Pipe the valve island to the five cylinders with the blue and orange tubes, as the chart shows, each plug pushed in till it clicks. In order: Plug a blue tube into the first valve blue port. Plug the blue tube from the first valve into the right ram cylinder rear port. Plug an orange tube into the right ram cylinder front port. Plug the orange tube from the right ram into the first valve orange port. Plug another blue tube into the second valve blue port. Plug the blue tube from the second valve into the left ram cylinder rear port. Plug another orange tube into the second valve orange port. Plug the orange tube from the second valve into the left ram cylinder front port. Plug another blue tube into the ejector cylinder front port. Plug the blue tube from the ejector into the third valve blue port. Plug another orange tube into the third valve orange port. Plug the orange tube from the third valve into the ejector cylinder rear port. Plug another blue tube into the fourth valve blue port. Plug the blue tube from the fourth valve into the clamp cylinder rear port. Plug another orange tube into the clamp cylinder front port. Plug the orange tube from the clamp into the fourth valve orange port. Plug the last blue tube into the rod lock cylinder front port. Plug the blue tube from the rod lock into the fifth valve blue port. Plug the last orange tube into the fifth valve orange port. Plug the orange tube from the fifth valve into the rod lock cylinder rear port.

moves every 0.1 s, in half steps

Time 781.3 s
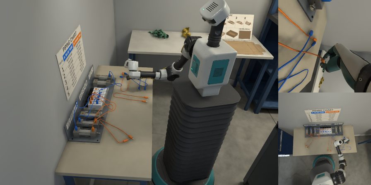C538 R493728626544560566417500555003t515534624i516558625m507545563r490542556l478542551e570718588

R429414498
R427416492
R430418482
R443426460502498500500
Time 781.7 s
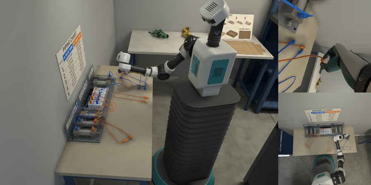C538 R478712624544560566417500556003t515534624i516558625m507545563r490542556l478542551e552712583

R457430436502496500500
R477442416500492500500
R489450405500490502500
R497458400500486502500t502512496i501489496r499501499
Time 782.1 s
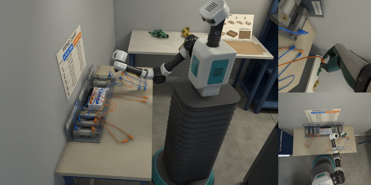C538 R473702608541560569414500551003t515534624i516558625m507545563r490542556l478542551e543710568

R499458398500486500500t502511497i501490497
R500458395500484500500t502513496i502488496
R500460395500482500500t502511497i502490497
R502460395498480500500t502512496i502488496
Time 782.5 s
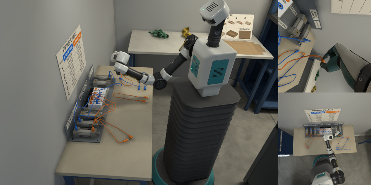C538 R472694587532560573408500540002t516535624i516558626m507545563r489543556l478542551e541709550

R503460397494478501500t502514495i502486495
R502460405485480506500t501512496i501488496
R498464414475480509500t501510497i502489497
R494470426467484510500
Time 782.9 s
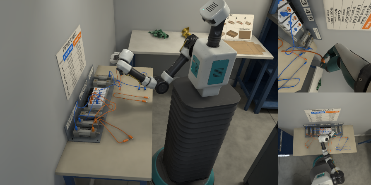C538 R471688569519570569404500527002t516535624i516559626m507545563r489543556l478542551e542706533

R489478439463486508500
R481490454461488508500
R474498463459488509500
R467506473459490509500
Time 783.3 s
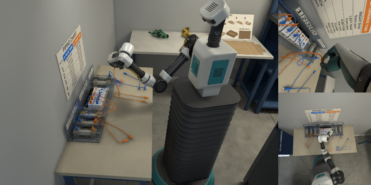C538 R466687559509587549402501518002t516535624i516559626m507545563r489543556l478542551e538701530

R466510482460492506500t501511496i501487495
R465512490460492506500t501513495i502485494
R465514492458492507500t502516494i503483493
R465516496458492507500t502519493i503482492
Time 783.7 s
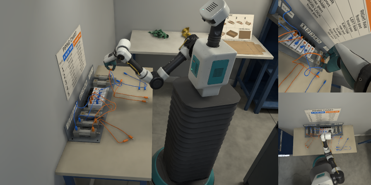C538 R458691556504597523401501513002t516534624i516558625m507545563r489543556l478542551e534701539

R468516498458492505500t502521492i504480491
R466518498458492505500t502523491i504478490
R463518496458492505500i502477490
R464520498458492503500t505522491
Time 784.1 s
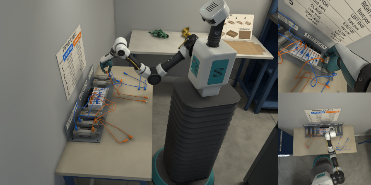C538 R451696555501600496400501507000t513536623i520557626m507545563r489543556l478542551e532701553

R464522498458492503500
R462524498458492503500
R457526497458494503500t508522491i501477489
R455528495458494503500
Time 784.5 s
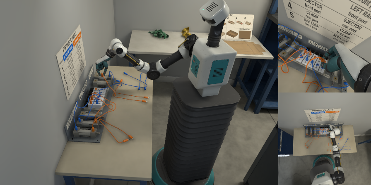C538 R442701553501595468400502501001t515535623i516558625m507545563r489543556l478542551e532700567

R451532493458494501500
R445542490458494501500i504478490
R440554485462494500500
R445572478472496501500t501523491
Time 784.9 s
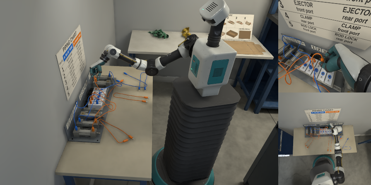C538 R431710550505583444400503496001t519535624i518558626m507545563r489543556l478542551e530697573

R455584473484498502500
R471584473
R486570479i501477489
R495552489
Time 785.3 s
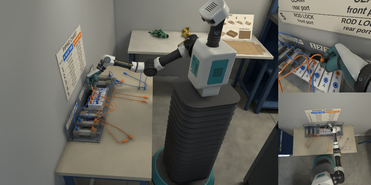C538 R425725546505580440400502495001t518535624i520558626m507545563r489543556l478542551e527695569

R499532494
R502514498t502516495i499483493
Rt502509497i497489496
Rt503510497
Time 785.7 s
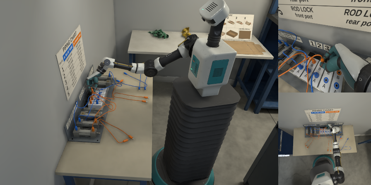C538 R425729546504580440400502495002t517534624i516558625m507545563r489543556l478542551e527695568

Ri501490497
Rt501511497
hold
hold
R504494500
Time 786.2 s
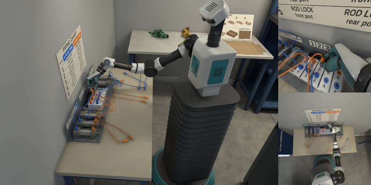C538 R425729546504580440400502495002t518535624i516558626m507545563r489543556l478542551e527695568

hold
Rt500510497i502489496
R504496498
hold
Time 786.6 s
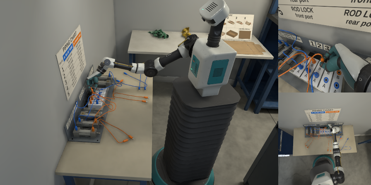C538 R425729546504580440400502495002t518534624i516558626m507545563r489543556l478542551e528695568

hold
Rt499510497
hold
hold
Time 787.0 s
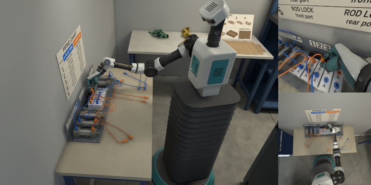C538 R425729546504580440400502495002t517534624i516558626m507545563r489543556l478542551e528696568

hold
hold
hold
hold
hold
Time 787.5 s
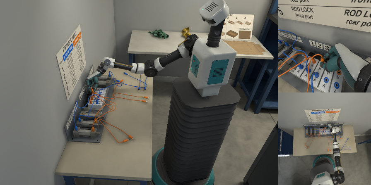C538 R425729546504580440400502495002t517534624i516558626m507545563r489543556l478542551e528696568

R506500495498500504500
R507502493495500509500
R511506493493500513500
R509502495495500511500
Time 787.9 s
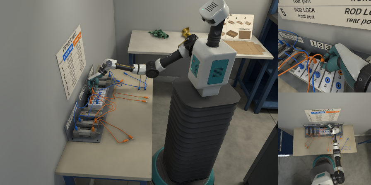C538 R426730545500578438400496495002t517534624i516558626m507545563r489543556l478542551e530698569

R508502497497500506500
R504496498
hold
hold
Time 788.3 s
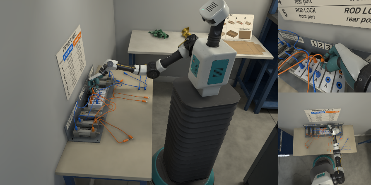C538 R426730544498578437400494495002t517534624i516558626m507545563r489543556l478542551e532700570

Rt499510497i502489496
hold
hold
R502498498502500500500
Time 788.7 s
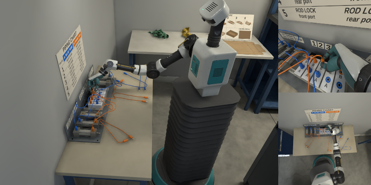C538 R426730544498578437400494495002t515534624i516558626m507545563r489543556l478542551e532700570

R502500498
R502502496502500500500
R502506498
R502508498
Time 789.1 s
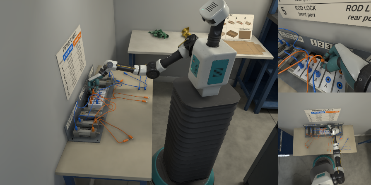C538 R426732544499579438400494495002t515534624i516558626m507545563r489543556l478542551e531700569

R504508498
R504506498
R502496498t502514496i502486495
hold
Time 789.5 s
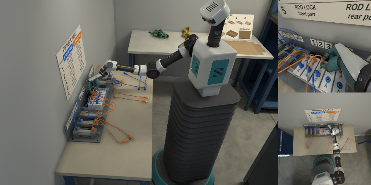C538 R426732544498579438400494495002t515534624i517558625m507545563r489543556l478542551e531699569

R502496498
hold
hold
hold
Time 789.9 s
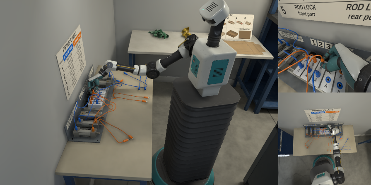C538 R426732544499579438400494495002t516535624i517558626m507545563r489543556l478542551e531699569

R504490500t501510496i501489496
R504484500
R502480500t501510497
R502484498
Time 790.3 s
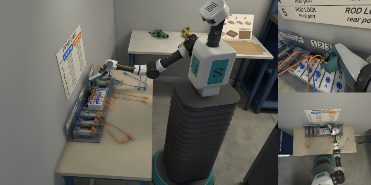C538 R426730544499579438400494495003t515534624i516558625m507545563r489543556l478542551e531700569

hold
hold
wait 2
R502496498499500494500
R502498498499500490500
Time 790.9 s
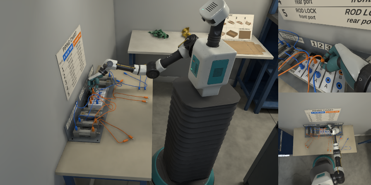C538 R426729544500578438400496495003t515534624i516558625m507545563r489543556l478542551e531699569

R502498498499500488500
R504500500499500490500
R502498500499500494500
hold
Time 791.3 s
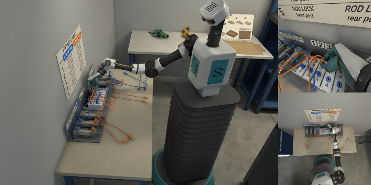C538 R426730544505578437400502495003t515534624i516558625m507545563r489543556l478542551e528697568

hold
R504496498500500500500
hold
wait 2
R502498498500500502500
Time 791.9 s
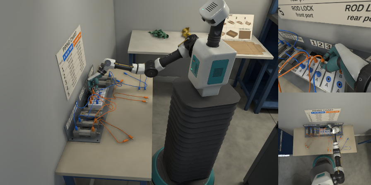C538 R426730544505578437400503495003t515534624i516558625m507545563r489543556l478542551e528696568

R502500498
R504504498500500502500
R504504498
R504506498
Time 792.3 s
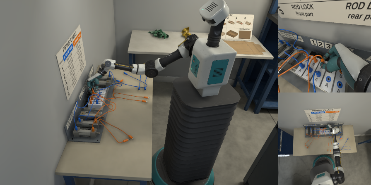C538 R426731544504578437400502495003t515534624i516558625m507545563r489543556l478542551e529697568

R504508500
R504508500
R504508500
R502496498t501513496i502488496
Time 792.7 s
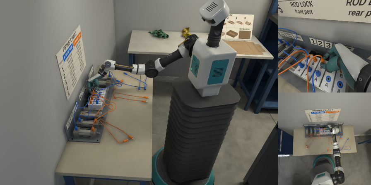C538 R426733544504578437400501495003t516534624i516558625m507545563r489543556l478542551e529697568

Rt501515495i502487495
hold
hold
hold
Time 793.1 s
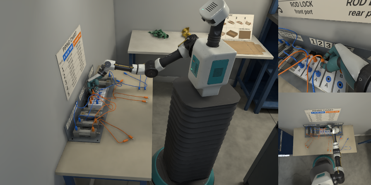C538 R426733544504578437400502495002t515534624i516558625m507545563r489543556l478542551e529697568

hold
Rt502512496i502489496
Rt502511497i502490497
R504496500
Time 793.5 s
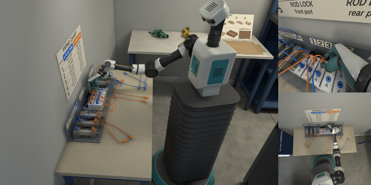C538 R426733544504578437400502495002t515534624i516558625m507545563r489543556l478542551e529697568

R504498500498500502500
hold
R502500498
R502502498t500510497
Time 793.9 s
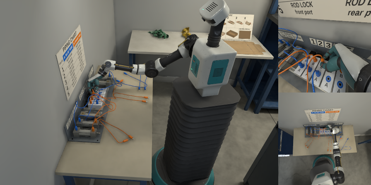C538 R426733544504577436400501495002t516535624i516559626m507545563r489543556l478542551e529697568

Rt500511497i501488496
R504504498t501513496i502485495
R504506498t501516494i503483493
R504508498t501518493i503481492
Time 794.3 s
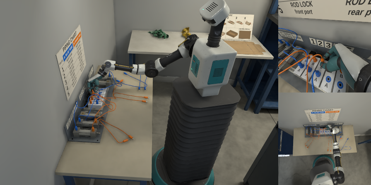C538 R426733544503577436400500495002t517535624i517558626m507545563r489543556l478542551e529697568

R504494500t501521492i503479491
hold
hold
hold
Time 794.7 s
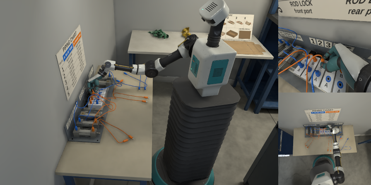C538 R426733544504577436400501495002t515535624i516558625m507545563r489543556l478542551e529697568

hold
hold
R506500499502500500500t504526489i505474488
R506506499t506538479i508463477
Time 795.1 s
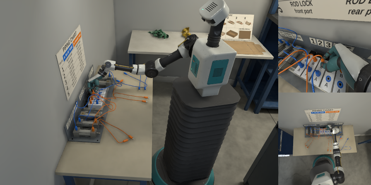C538 R426733544504577437400501495002t515535624i516558625m507545563r489543556l478542551e529697568

R508514499t506537481i508464479
R508518499t504531486i506469484
R510524499t504534482i507465480
R510526499t505538479i508462476
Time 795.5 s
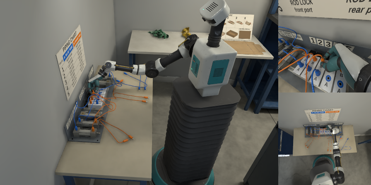C538 R426734544503577437400500495000t516536624i517558625m507545563r489543556l478542551e529697568

R510526499t505539478i508460475
Ri508460474
hold
hold
R506504499502500498500
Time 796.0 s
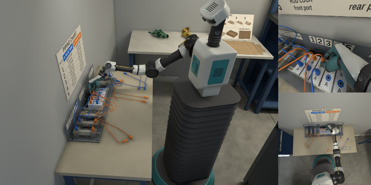C538 R427736544503577437400500495000t516537623i517558625m507545563r489543556l478542551e529698568

R504494498502500500500t503529486i506468483
R504492498t501511497i502488496
R504494500500500500500t500499500i500501500
Rt501498500i500503500
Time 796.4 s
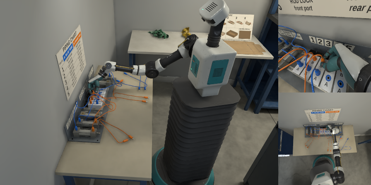C538 R426735544503578437400500495002t516535624i517559626m507545563r489543556l478542551e530698568

Rt501496500i500505500
Rt500494500i499505500m500499505r500498504l501498503
Rm500499504r500499504l500499503
Ri499501500m500500506r500498507l501498506
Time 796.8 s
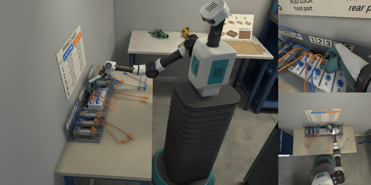C538 R427735545503578437400500495011t516529624i516566626m507544566r490541559l478540553e530698569

Rt499500501m500500503l500499504
Rr500500503l500500503
Rm499500502r500500502l500500502
Rm499501503r500500502
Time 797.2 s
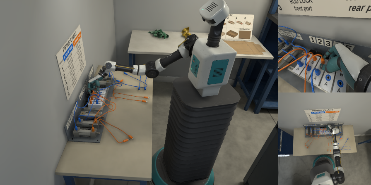C538 R427735545503578437400500495011t515529625i515565626m507544570r490541564l478540558e530698568

Rm500500502
Rm500500502r500500501l501500501
R502488502i500499500m500500502
R503476510m500500502
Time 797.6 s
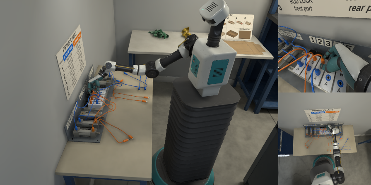C538 R427735545503577437400500495011t515529625i515565626m506544573r490540566l479539559e530698569

R505454530
R511430549
R526418568508504501500m500500501
R546424573522510500500
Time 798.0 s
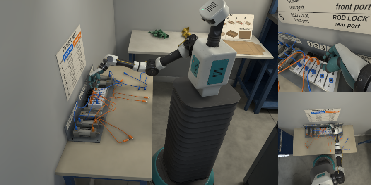C538 R428723554502579438400499497010t515529625i515565626m506544574r490540566l479539559e531698576

R565438579536518498500
R578454584546522497500
R587470591552526496500
R591486595554526494500
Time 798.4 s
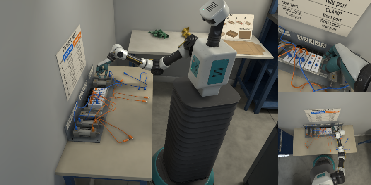C538 R442715572496593463401500511010t515529625i515565626m506544574r490540566l479539559e542704587

R591500597553528490500
R591514597555528486500
R587530591555528484500
R578552584556528480500
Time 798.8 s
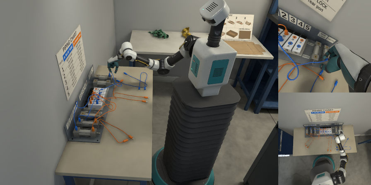C538 R460717592499600500405499530010t515529625i515565626m506544574r490540566l479539559e554708594

R566572569550526478500
R548584551540522481500
R532580531527514487500
R516560514
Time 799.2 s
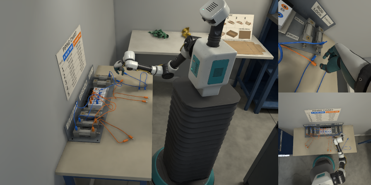C538 R470732605512596525410500544010t515529625i515565626m506544574r490540566l479539559e561714588

R509538505506502497500
R504516500
hold
hold
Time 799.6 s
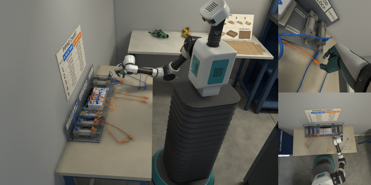C538 R471737605514595528411500545010t515529625i515565626m506544574r490540566l479539559e563716586

hold
hold
R500496500
R498498500
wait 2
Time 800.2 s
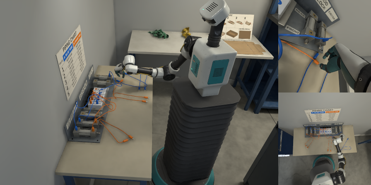C538 R471738606514595528411500545010t515529625i515565626m506544574r490540566l479539559e562716586

hold
R502506500
R504518502500502500500
R504530502
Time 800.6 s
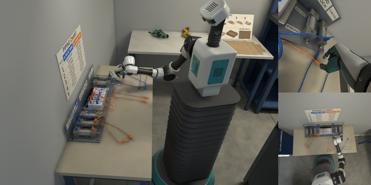C538 R471740606514595527411500545010t515529625i515565626m506544574r490540566l479539559e563716586

R502532502
R502528500
R502524500
R502518500
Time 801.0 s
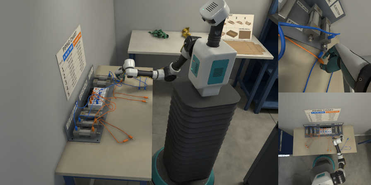C538 R471746606514595527411500545010t515529625i515565626m506544574r490540566l479539559e565717585

R502514500
R502506498
hold
R502500498t500500499
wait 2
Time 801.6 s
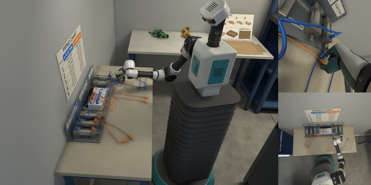C538 R471748606514595528411500545010t515529624i515565626m506544574r490540566l479539559e565717585

R502502498
R502504498t500504501i500494500
hold
Rt500504500i501493500
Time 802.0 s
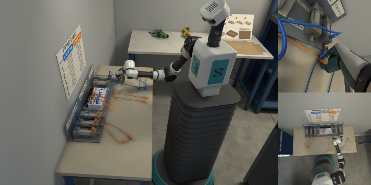C538 R471748606513595528411499545007t515532625i515563626m506544574r490540566l479539559e565717585

Rt500506499i501491499
Rt500506500i501491499
Rt500501500i501493499
Rt501509497i502486495m500500499r500500499l500500499
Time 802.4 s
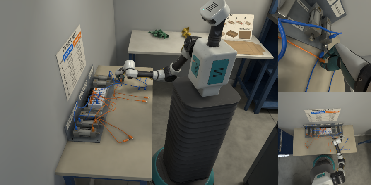C538 R471748607513595528411499545003t514534625i515560627m506544574r490540566l479539559e565717585

Rt502518493i504477491m500500497r500500497l500500497
Rt503525489i505473487
Rt503524490i505474488m500500497r500500497l501501497
Rt503525490i505473488m500500497r500500497
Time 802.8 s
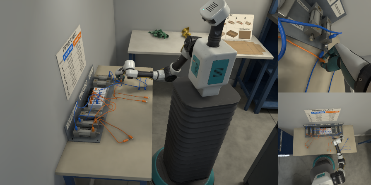C538 R471748607513595528411499545000t515536624i516558626m506544571r490540562l479540556e565717585

Rt503524490m500500497l501501498
Rm500500497r500501497l500500498
hold
Rm500500497r500501497l500500498
R508498497
